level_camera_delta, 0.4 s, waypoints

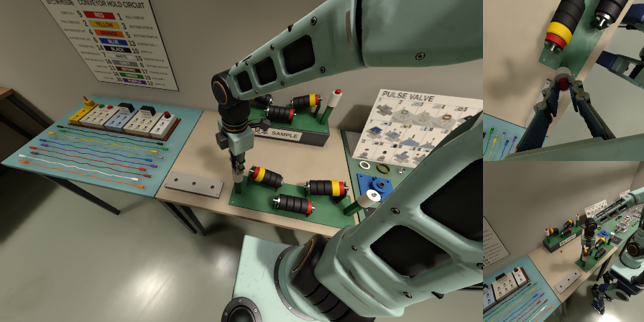R -15 456 315, 1 100 0, 50 -1 -86, 20. Base. Camera 657, 0 80 59, 100 0 0

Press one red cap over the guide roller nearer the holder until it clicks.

R500516500500500500480 B500500500
